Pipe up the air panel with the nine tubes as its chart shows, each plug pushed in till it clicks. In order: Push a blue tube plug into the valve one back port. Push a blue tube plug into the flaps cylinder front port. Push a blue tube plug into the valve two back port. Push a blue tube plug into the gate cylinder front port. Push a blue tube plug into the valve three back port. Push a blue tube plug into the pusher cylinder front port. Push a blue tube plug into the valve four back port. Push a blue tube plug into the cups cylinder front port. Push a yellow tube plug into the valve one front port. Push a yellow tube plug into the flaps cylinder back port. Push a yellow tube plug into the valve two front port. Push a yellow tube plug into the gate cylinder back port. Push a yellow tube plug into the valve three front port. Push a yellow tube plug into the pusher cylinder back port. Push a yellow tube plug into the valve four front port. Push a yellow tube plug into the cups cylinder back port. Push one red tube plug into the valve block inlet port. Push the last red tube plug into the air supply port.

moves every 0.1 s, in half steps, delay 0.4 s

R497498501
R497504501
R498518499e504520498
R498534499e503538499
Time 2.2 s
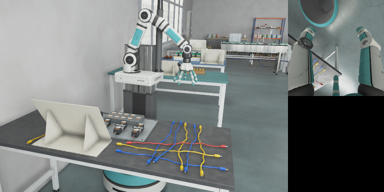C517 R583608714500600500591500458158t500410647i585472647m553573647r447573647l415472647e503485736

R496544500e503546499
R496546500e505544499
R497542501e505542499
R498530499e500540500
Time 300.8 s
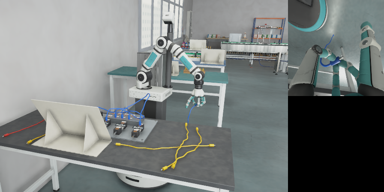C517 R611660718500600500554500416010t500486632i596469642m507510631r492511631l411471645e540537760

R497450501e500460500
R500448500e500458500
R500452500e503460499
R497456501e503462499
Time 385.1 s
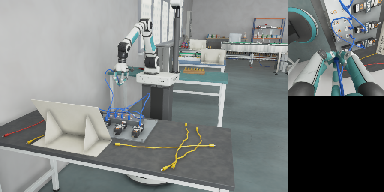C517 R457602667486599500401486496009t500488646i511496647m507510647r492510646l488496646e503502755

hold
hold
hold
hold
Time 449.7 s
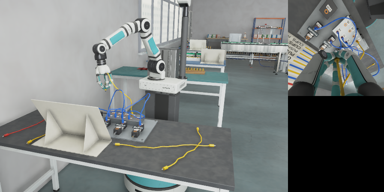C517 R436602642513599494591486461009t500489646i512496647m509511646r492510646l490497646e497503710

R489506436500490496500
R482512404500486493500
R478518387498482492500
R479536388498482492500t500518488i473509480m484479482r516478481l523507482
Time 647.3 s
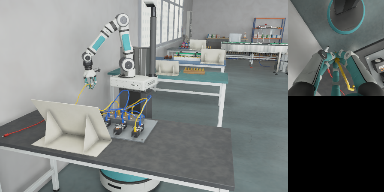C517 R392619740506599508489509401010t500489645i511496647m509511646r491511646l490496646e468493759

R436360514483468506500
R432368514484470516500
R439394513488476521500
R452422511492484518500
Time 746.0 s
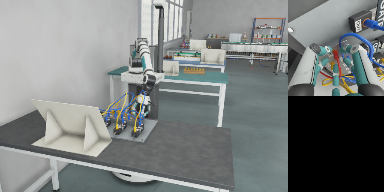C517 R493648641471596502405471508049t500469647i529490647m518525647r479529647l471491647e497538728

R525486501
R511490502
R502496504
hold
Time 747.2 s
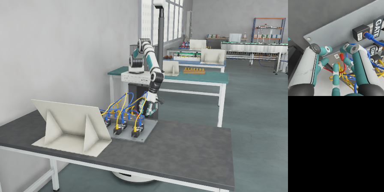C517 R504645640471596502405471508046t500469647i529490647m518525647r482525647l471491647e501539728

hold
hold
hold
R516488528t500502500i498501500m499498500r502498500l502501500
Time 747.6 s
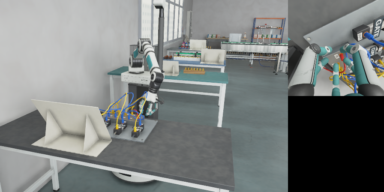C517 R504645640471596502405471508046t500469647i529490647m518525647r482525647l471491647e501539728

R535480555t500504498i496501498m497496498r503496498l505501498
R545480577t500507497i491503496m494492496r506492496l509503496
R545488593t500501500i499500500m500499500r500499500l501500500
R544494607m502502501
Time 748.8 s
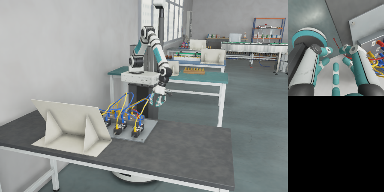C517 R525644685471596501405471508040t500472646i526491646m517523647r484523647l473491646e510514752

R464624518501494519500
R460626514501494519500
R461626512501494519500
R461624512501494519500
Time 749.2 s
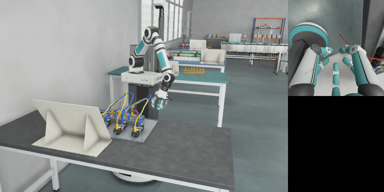C517 R524664701460592501408460505040t500472646i526491646m517523647r484523647l473491647e520524747

R463618511499492518500
R471596511498494515500
R479566508498496511500
R488534505
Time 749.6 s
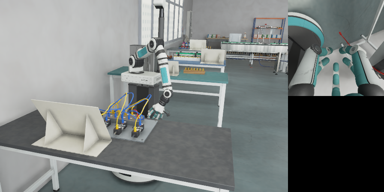C517 R516692703447585500415447500040t500472646i526491646m517523647r484523647l473491647e528548735

hold
R500498500500500500500
hold
hold
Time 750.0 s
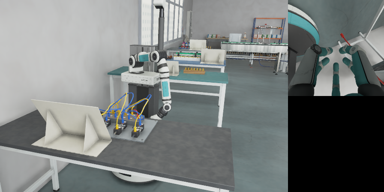C517 R510711705439579498421439497040t500472646i526491646m517523647r484523647l473491647e532564731

hold
hold
R495524481499500502500
R488552461500500504500
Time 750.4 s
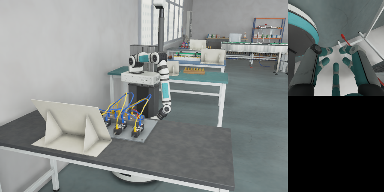C517 R509711705438579498421438497040t500472646i526491646m517523647r484523647l473491647e532564731

R472568453500500507500
R457572454499500506500
R446560469498498503500
R446538485499498502500
R465516496
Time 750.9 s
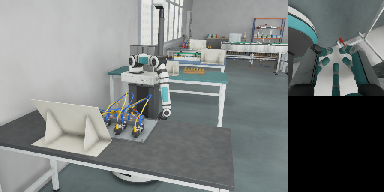C517 R506721698436577499423436497040t500472646i526491646m517523647r484523647l473491647e529576728

R488504500
hold
hold
R480514502499500497500
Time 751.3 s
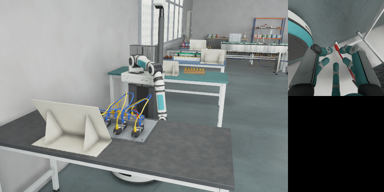C517 R496730693434575498425434497040t500472646i526491646m517523647r484523647l473491647e523587724

R462530501500500496500
R460536502500500496500
R467532501
R469532501
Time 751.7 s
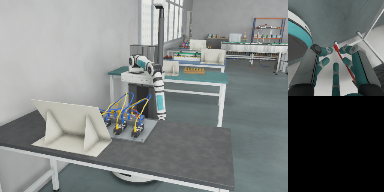C517 R496731693435576498424435497040t500472646i526491646m517523647r484523647l473491647e523587724

R475528499
R484516500
R495504501
hold
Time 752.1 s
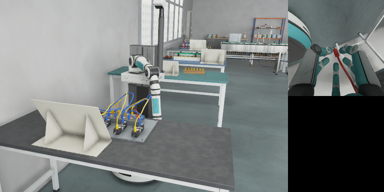C517 R487740693436577498423436497040t500472646i526491646m517523647r484523647l473491647e516594722

hold
hold
hold
hold
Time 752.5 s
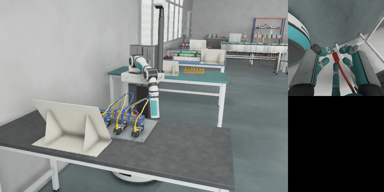C517 R485742693436577498423436497040t500472646i526491646m517523647r484523647l473491647e514596722

R500498500
hold
hold
R498500503
R495500504
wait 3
Rt500503500i497501500m498497500r502497500l503501500
Rt500505500i496502500m497496500r503496500l505501500
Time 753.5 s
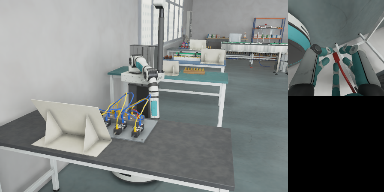C517 R485743693436577498423436497040t500472646i526491646m517523647r484523647l473491647e514597722

Ri496502500m497496500r503495500
Rt500505500i496502500m497496500r503495500l505502500
Rt500505500i496501500m497496500r503495500l505502500
Rt500505500i495501500m497496500r504495500l505502500
Rt500505500i495501500m497496500r504495500l505502500
Rt500505500i495502500m497496500r504495499l505502500
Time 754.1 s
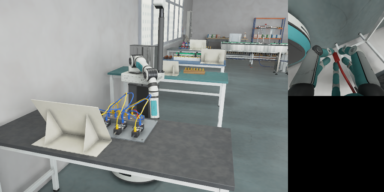C517 R485743693436577498423436497031t500477646i523493646m514519647r486519647l477492647e514597722

Rt500505500i495502500m497495500r504495499l505502500
Rt500505500i495502500m496495500l506502500
Rt500499500i495502500m499500499r501500500l506502500
Rt500499499i499500499l506502499
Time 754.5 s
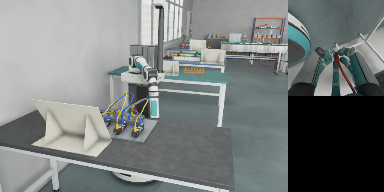C517 R485743693436577498423436497019t500483647i518494647m511515647r490513647l483495647e514597722

Rt500507497i493502496m494492495r506493496l507502496
Rt500516492i480506487m485480487r514482487l520506486
Rt500523485i469510476m479472476r520473475l530509475
Rt500525483i466511472m478470472r521472472l532511471
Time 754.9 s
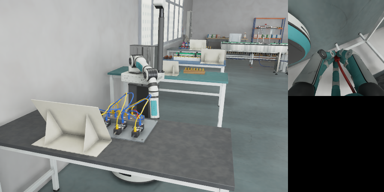C517 R485743693436577498423436497016t500485647i514496648m510514648r491512648l488496648e514597722

Rt500524483
Rl531511473
Rt500523484l531510473
hold
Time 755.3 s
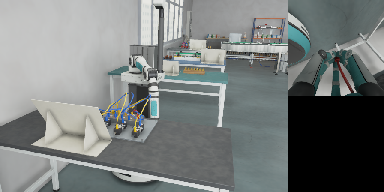C517 R485743693436577498423436497009t500488646i513496646m509511647r492509646l490497646e514597722

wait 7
Ri467510473m478471471l530511474
hold
hold
R504472516501498498500
R509442536503496499500
R516414551507492500500
R520396560512488500500
R521380556509488496500
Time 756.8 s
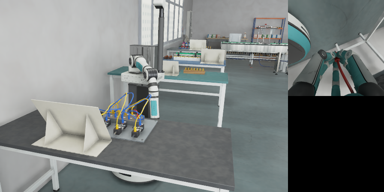C517 R485741694437577498423437496009t500489646i513496646m509511647r492509646l490497646e515594721

R518372548506492494500
R520372530502496489500
R519374511498500483500
R518374501500496479500r521474473
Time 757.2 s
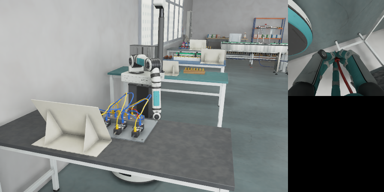C517 R489719706438579497422439486009t500489646i513496646m509511647r492509646l490497646e520569724

R516376496503486479500
R517376491505480480500
R517376491507480481500
R518376492508478479500
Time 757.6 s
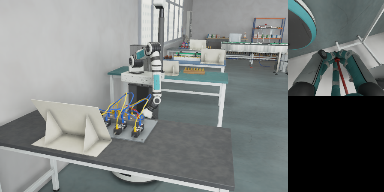C517 R494691709449586495416448483009t500489646i513496646m508511647r492509646l490497646e517538734

R518382489507470481500
R515392486510462483500
R515398483511458485500
R513410482512452488500i468510473m479471472r520473473l531510473
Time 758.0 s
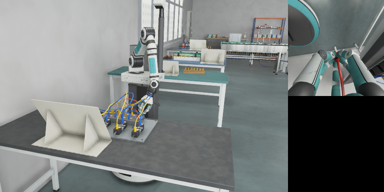C517 R499665708464593491413463467009t500489646i513496646m508511647r492509646l490497646e505513752

R511428481512444491500
R508438479511440493500
R507442481510440494500
R506446482509440496500
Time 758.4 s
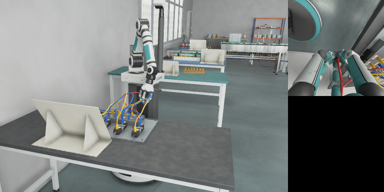C517 R503643704478597489425476439009t500489646i513496646m508511647r492509646l490497646e496501769

R507450481509440496500
R506452482507440495500
R506454482506438497500
R506454482504438498500
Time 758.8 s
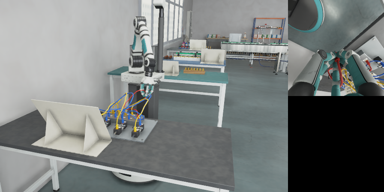C517 R505630700488599489459485410009t500489646i513496646m508511647r492509646l490497646e491497777

R506454482502438497500
R506454482502438497500
R506454482502438497500
R494456478499436495500
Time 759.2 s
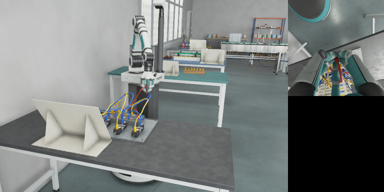C517 R507620695496599490504490401009t500489646i513496646m508511647r492509646l490497646e489496781

R480456475498430492500
R469458473495426493500
R439476469495440493500
R398502468497458494500
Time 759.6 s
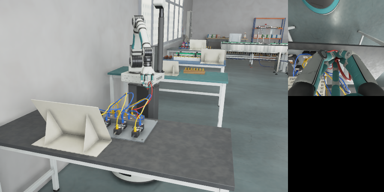C517 R508611691504599490549490413009t500489646i513496646m508511647r492509646l490497646e488496783

R375520469497472494500
R372526469497480494500
R374528470497482494500
R374530473497484494500
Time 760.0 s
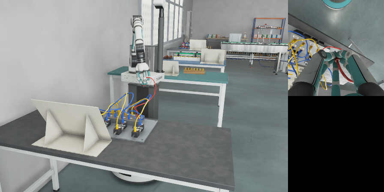C517 R494606684514599492581484443009t500489646i513496646m509511647r492509646l490497646e484497779

R374528473496484495500
R374528473494484494500
R374528473494484494500
R374528473496484495500
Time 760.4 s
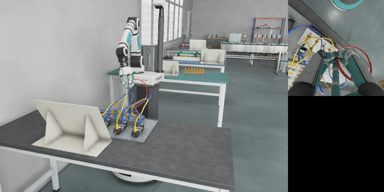C517 R466612677521597493587478456009t500489646i513496646m509511647r492509646l490497646e475501768

R374526473496486495500
R376528474494486494500
R395526478496488495500
R417524484498490496500
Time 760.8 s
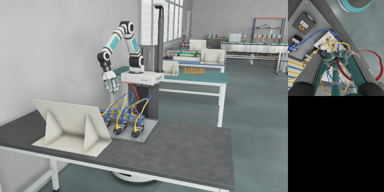C517 R442618671527596492590472466009t500489646i513496646m508511647r492509646l490497646e465508759

R448532490497494498500
R475548495
R493554500499500502500
R499556502
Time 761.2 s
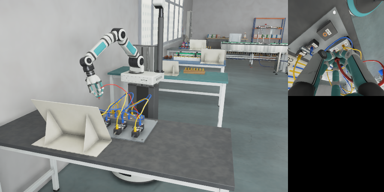C517 R415625665532594493592467477009t500489646i513496646m508511647r492509646l490497646e447524747

R501552503
R501548503
R501530503
R502510501
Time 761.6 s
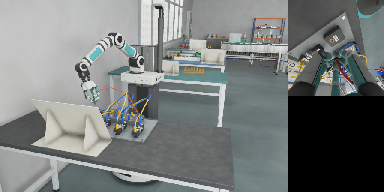C517 R412637664532594493592467479009t500489646i513496646m508511647r492509646l490497646e443531744

hold
R501498503
hold
hold
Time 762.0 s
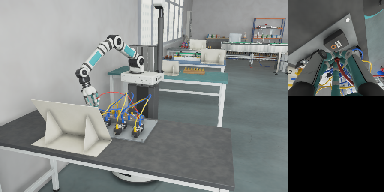C517 R412644664532594493592467479009t500489646i513496646m508511647r492509646l490497646e442534742

R499498502
R499502502
R503516499502500504500
R504528498507498508500
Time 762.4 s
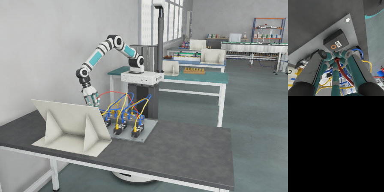C517 R412644664532594493592467479009t500489646i513496646m508511647r492509646l490497646e442534742

R504526500
R502520501
R501516503
R501516503
hold
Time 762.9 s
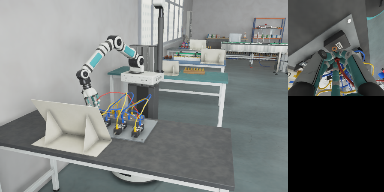C517 R412648664529596496593471479009t500489646i513496646m508511647r492509646l490497646e442536740

hold
hold
hold
R501508503
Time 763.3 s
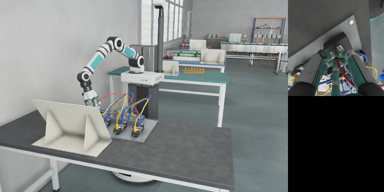C517 R412651664529596496593471479009t500489646i513496646m508511647r492509646l490497646e442538739

R501510503
R501510503
hold
hold
hold
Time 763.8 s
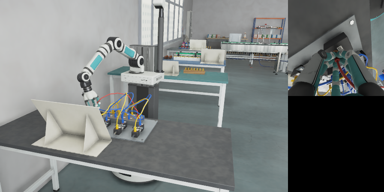C517 R412652664529596496593471479009t500489646i513496646m508511647r492509646l490497646e442538739

R501512503
R501516503
R501522503
R501522503
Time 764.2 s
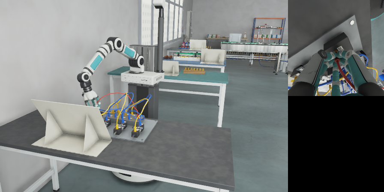C517 R412652664529596496593471479009t500489646i513496646m508511647r492509646l490497646e442538739

R501520503
hold
hold
R501512503
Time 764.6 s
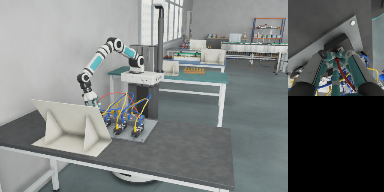C517 R412653664529596496593471479009t500489645i513497646m508512647r492509646l490497646e441539739

R501504503
R502498501
R502494501
R501492503
hold
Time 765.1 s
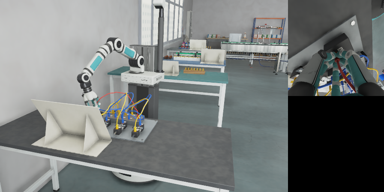C517 R412653664529596496593471479009t500489646i513497646m508511647r492509646l490497646e441539739

hold
R499496502t500520486i471509477m481474476r519476477l528509477
R499498502t500508493i485504489m490486488r509489489l513504489
Rt500493499i503499498m501502497r498505498l494498498
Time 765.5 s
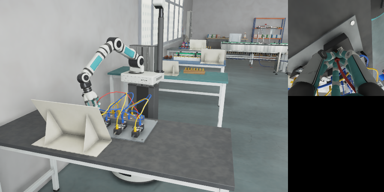C517 R412653664529596496593471478009t500489646i513496646m508511647r492509646l490497646e441538739

Rt500488501i510497501m506509500r494511501l487496501
Rt500487502i511497501m507510501r493512502l486496502
Rt500492502i510497502m506509502r494509502l489497502
R501496503i504499501m502503501r498503501l496499501
R501490503t500501500
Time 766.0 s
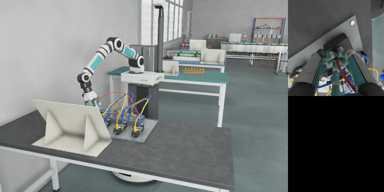C517 R412653664529596496593471479014t500485645i515495645m509512645r491511645l488495644e441538739

R501480503501500503500t500501500i499500500m499499500r500499500
R501474503502502508500
R503472502503502515500l501500500
R503474502503504523500
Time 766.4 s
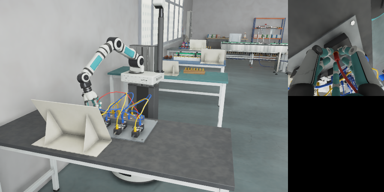C517 R412652664529596496593471479035t500475647i524492647m515521647r485521647l476492647e442538739

R502478501504504528500
R503484502506504529500
R501486503506506529500
R498486503506506529500
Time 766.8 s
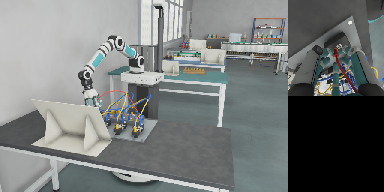C517 R412647664520598497595479477033t500476647i524492647m515520647r485520647l476492647e446532741

R493484505508504530500
R484482507509502533500
R473476510510502534500
R465472512510502534500
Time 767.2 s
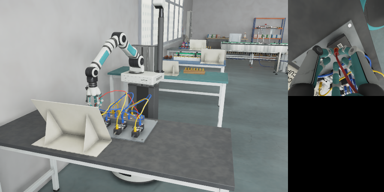C517 R412644664499600501596502473033t500476647i524492647m515520647r485520647l477492647e453527741

R462470513508500530500
R462466513507500527500
R467462513506500517500
R475464511
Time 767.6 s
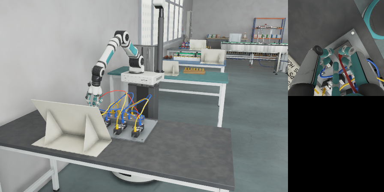C517 R408640665478597507593524472033t500476647i524492647m515520647r485520647l477492647e456526741

R486478508
hold
hold
R499498502
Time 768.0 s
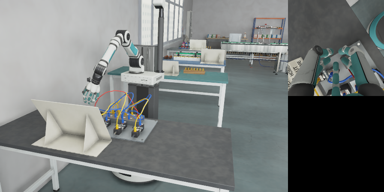C517 R399632668459591512587542474033t500476647i524492647m515520647r485520647l477492647e458523742

hold
hold
R498498503
hold
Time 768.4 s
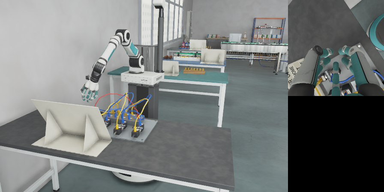C517 R398630668459591513587542474033t500476647i524492647m515520647r485520647l477492647e458523742

hold
hold
R499488502t500497500i502499500m502502500r499502500l497499500
R501474503t500493500i506498500m504505500r497505500l494498500
